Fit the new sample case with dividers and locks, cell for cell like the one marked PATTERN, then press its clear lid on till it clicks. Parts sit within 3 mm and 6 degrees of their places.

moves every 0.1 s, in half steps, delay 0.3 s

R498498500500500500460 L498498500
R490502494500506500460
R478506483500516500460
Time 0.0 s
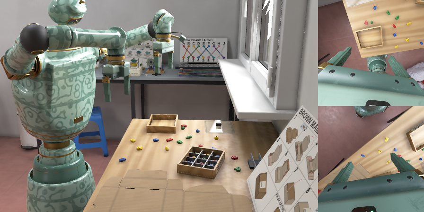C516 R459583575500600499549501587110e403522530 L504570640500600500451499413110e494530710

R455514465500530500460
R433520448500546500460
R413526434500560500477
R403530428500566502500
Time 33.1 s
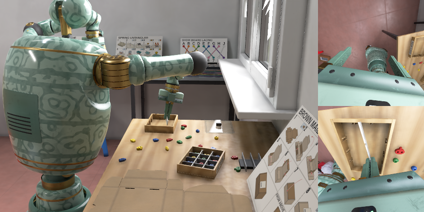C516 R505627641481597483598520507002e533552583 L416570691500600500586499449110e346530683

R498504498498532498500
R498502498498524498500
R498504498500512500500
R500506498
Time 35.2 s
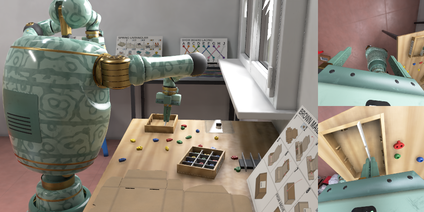C516 R505630640493599485599505484002e533552584 L416570691500600500586499449110e346530683

R498506500
R498514500
R500520500
R500524498
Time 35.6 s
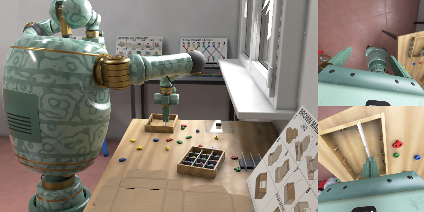C516 R505630640498599484599500484002e532552585 L416570691500600500586499449110e346530683

hold
R500526498498498500510
hold
hold
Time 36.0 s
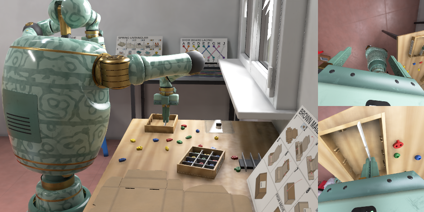C516 R505631640498599484599499484002e532552586 L416570691501600500586499449110e346530683

hold
hold
R500496500
hold
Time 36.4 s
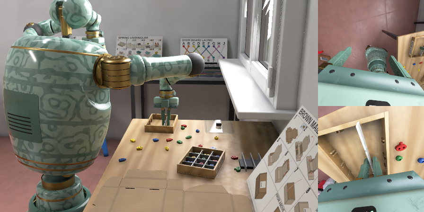C516 R505635640498599483599499485012e531554587 L416571691500600499586499449110e346530683

hold
hold
hold
hold
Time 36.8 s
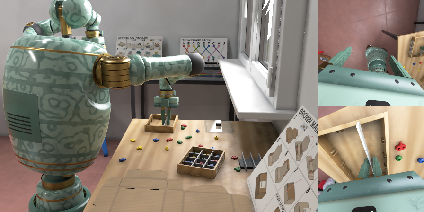C516 R505634640498599483599499485012e531554586 L416570691500600500586499449110e346530683

R500482502
R503462503
R509440494
R519432475502500500500
R535454437
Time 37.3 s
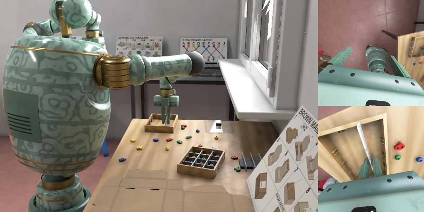C516 R505632641498599484599499485012e531553586 L416570691500600500586499449110e346530683

R552484402502498502504
R560498386502498502500
R562500383502498500500
R560500384502498500500
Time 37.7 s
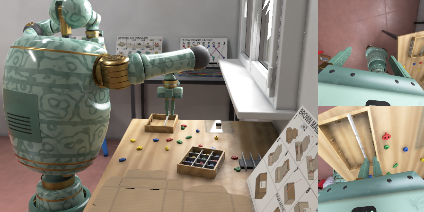C516 R511621632499599485599499485012e535546578 L416570691501600499586499449110e346530683

R560502384502498500500
R560502384502498500500
R560502384504498499500
R560500384
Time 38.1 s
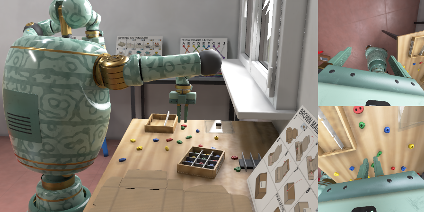C516 R524621608498599488599500486016e542546550 L416570691501600499586499449110e346530683

R560500384502498500500
R562502383502498500500
R562502383502498500500
R561502381502498498500
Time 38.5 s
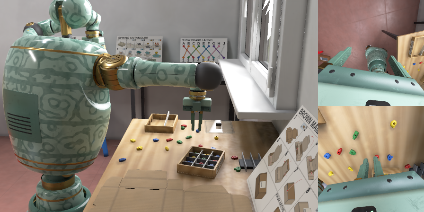C516 R538621585499600491599500487016e537551521 L416570691501600499586499449110e346530683

R564502383502498498500
R571502387e449516446
R581502395502498500500e466512467
R595506415e490502490
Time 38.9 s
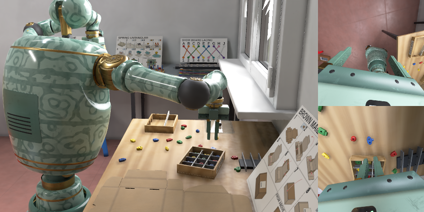C516 R551621561499600494599500489016e525560499 L416570691501600499586499449110e346530683

R610510434502498498500e519494518
R621512456502498498500
R627512473503498497500
R623514482
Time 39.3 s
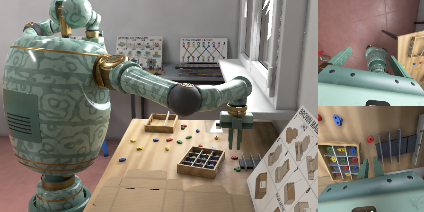C516 R569622542499600497599501490016e518562491 L416570691501600500586499449110e346530683

R611510485
R586504489501500496500
R560500493
R530500495
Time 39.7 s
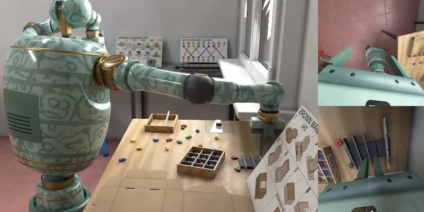C516 R594625537498600499600502491016e529558504 L416570691501600500586499449110e346530683

hold
hold
R502498500
hold
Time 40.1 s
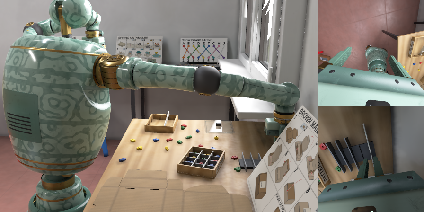C516 R604626536499600500600501491016e536554518 L416570691500600500586499449110e346530683

hold
hold
R500516500500500498500
R502534500
R502538500
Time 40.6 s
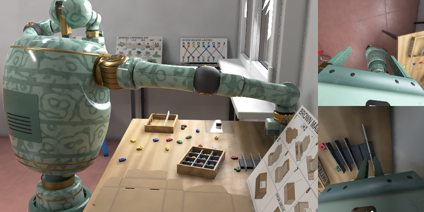C516 R605626536500600500600500491016e536554518 L416570691500600500586499449110e346530683

R500532500
R500518500
R500506500
hold
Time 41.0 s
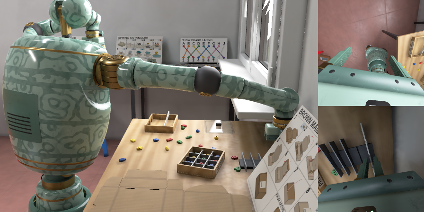C516 R605632536500600500600500491016e537555520 L416570691500600500586499449110e346530683

hold
R500498498500500500484
hold
hold
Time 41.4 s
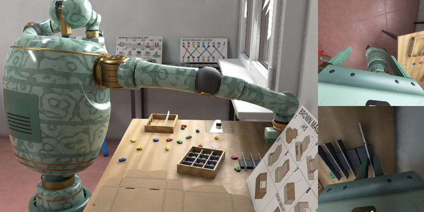C516 R605634536500600500600500491016e537556521 L416570691500600500586499449110e346530683

R498500500
hold
hold
hold
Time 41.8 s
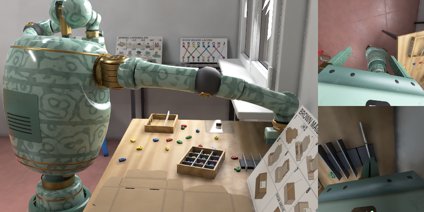C516 R605634536500600500600500491002e537556521 L416570691500600500586499449110e346530683

R500482500
R496462501
R485440507
R469432515500498500500
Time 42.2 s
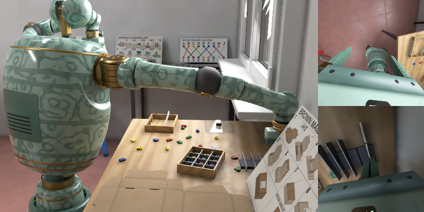C516 R605634536500600500600500491002e537556521 L416570691500600500586499449110e346530683

R433454532
R400482547500496498500
R384496557501496496500
R382498558501496496500
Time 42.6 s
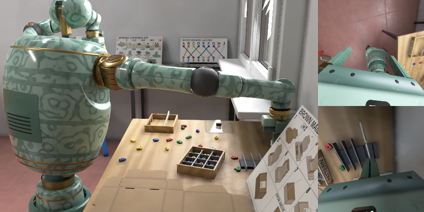C516 R600622538501600500600499492002e534555513 L416570691500600500586499449110e346530683

R380500558502496498500
R380502560500496498500e473514473
R386502567500496498500e490512490
R392502576502496498500e509500510
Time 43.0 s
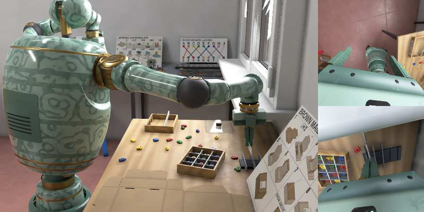C516 R577620550506600499600494494002e524559498 L416570691500600500586499449110e346530683

R399502587502496498500e526492531
R407504595500496498500e542488550
R414504602500496498500
R421504604500496498500
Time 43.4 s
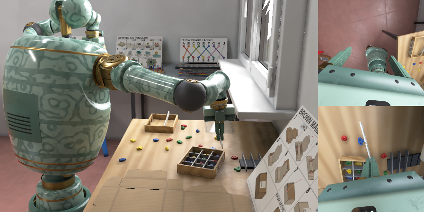C516 R554621564509600499599491497002e522560495 L416570691500600500586499449110e346530683

R424504606502496498500
R422504606502494498500
R422504606501494496500
R422506606501496496500
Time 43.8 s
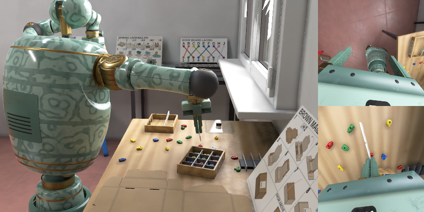C516 R536621585513599499599487500002e533555511 L416570691500600500586500449110e346530683

R420506608501496496500
R422506606500496498500
R422504606500496498500e481492650
R422504606501496496500
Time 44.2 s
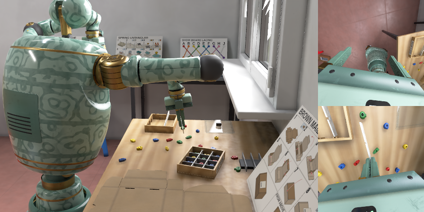C516 R520622607517599500599483503002e541549540 L416570691500600500586500449110e346530683

R426504599501496496500
R434506589502496498500
R451510564
R468514540502498500500
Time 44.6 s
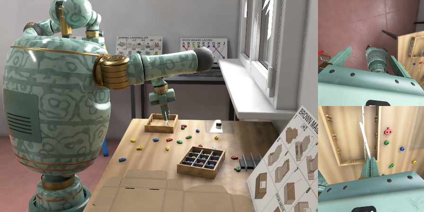C516 R504623629520598500598480506002e538547571 L416570691500600500586500449110e346530683

R484512518
hold
R498500500500500500500
hold
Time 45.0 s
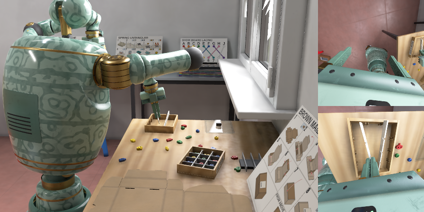C516 R495625641521598501597479507002e530549588 L416570691500600500586499449110e346530683

hold
R500500498
hold
hold
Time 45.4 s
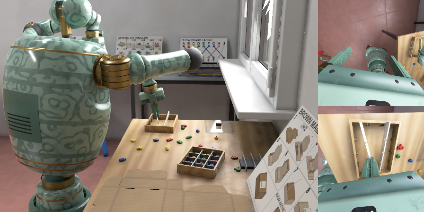C516 R495625641521598501597479507002e530549589 L416570691500600500586499449110e346530683

hold
R500500498
R502504498
R502508500
R502510500
R500508498500508500500
R500504498500520500500
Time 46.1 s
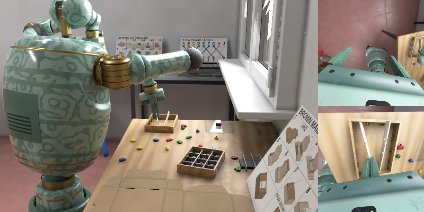C516 R495626641521598501597479507002e530549589 L416570691500600500586499449110e346530683

R498502500500528500500
R496500501500530500500
R498500498500524500500
R498502498
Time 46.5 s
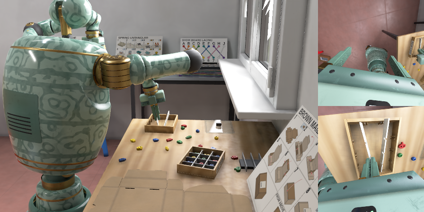C516 R495628641521598499598479498002e530551589 L416570691500600500586499449110e346530683

R500504498
R500506498
R500506498
R498504498
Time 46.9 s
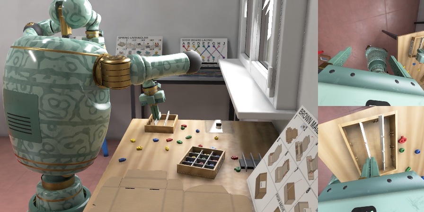C516 R495628641521598497597479485002e529552590 L416570691500600500586499449110e346530683

R496506499
hold
R500500500500500500500
R502502500
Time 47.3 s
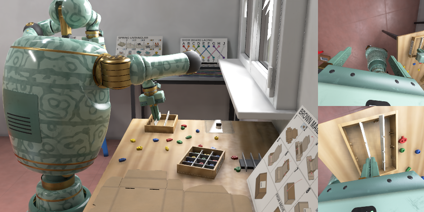C516 R494629641521598496597479485002e529552591 L416570691500600500586499449110e346530683

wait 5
R500504498
R500506498
R499506496
R497508497
hold
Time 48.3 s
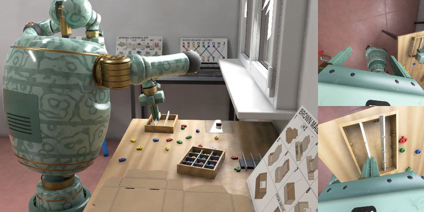C516 R494629641521598497596479485002e528553591 L416570691500600500586499449110e346530683

R495508497500500502500
hold
hold
R500502498502500508500
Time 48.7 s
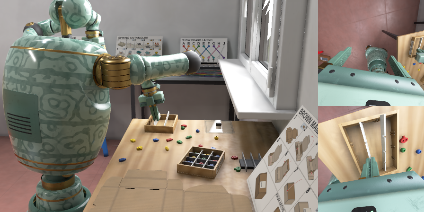C516 R494629641521598497596479485002e528553591 L416570691500600500586499449110e346530683

R502504500504500518500
R504504499506500525500
R503504497506500527500
R504502499505500521500
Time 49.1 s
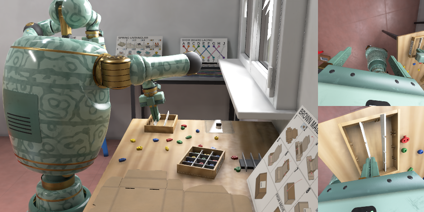C516 R494630641517598497597483485002e529553590 L416570691501600500586499449110e346530683

hold
R500500500500500502500
hold
hold
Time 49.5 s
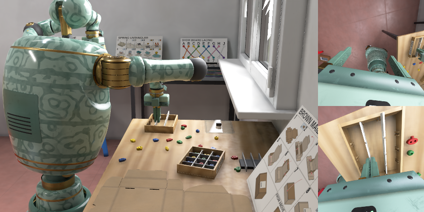C516 R495631641500600500599500484002e533558582 L416570691500600500586499449110e346530683

R500510498
R500520498
R500518498
R500506500500500500510
hold
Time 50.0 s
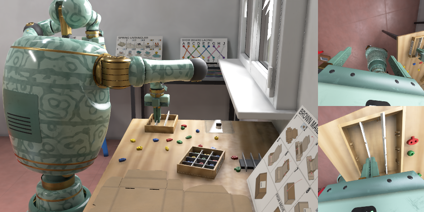C516 R495632641500600500599500484002e534558582 L416570691500600500586499449110e346530683

hold
hold
hold
hold
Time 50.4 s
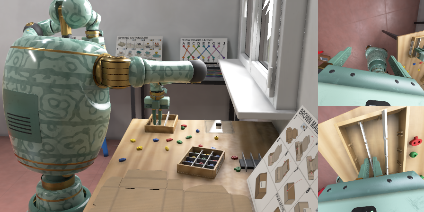C516 R495634641500600500599500484012e533560582 L416570691500600500586499449110e346530683

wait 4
R500482498
R502464500500500500504
R507452503504500499500
R516450507508500498500
R533464511516502498500
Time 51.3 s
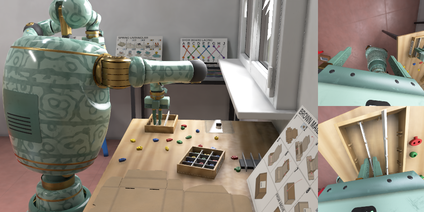C516 R495633641500600500599500484012e534559582 L416570691500600500586499449110e346530683

R546486514522502497500
R542504515520502498500
R532512515516500496500
R519518510508500498500
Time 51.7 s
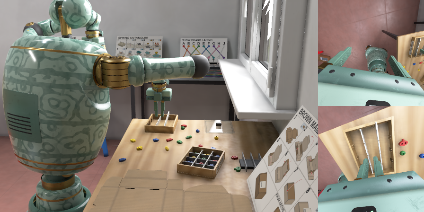C516 R499623643501600507599500484016e536554578 L416570691501600500586499449110e346530683

R507522505
R501522504
R498520502
hold
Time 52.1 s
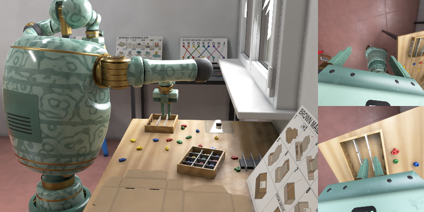C516 R506626646502598518599500483016e538557573 L416570691500600500586499449110e346530683

R500502500
hold
R500500498500500500484
hold
